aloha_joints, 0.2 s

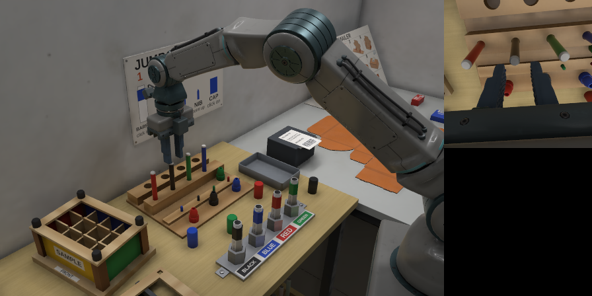R joints -6 46 -24 72 18 65 -2, 677 -85 134, 0 0 -100, -30 -95 0, 28. Torso joints 512. Camera 204 667 652, 36 -79 -49, -91 -41 0
[-0.097, 0.807, -0.411, 1.261, 0.321, 1.137, -0.029, 0.26, 0.512]

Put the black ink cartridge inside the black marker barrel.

[-0.094, 0.830, -0.407, 1.228, 0.323, 1.146, -0.021, 0.26, 0.512]
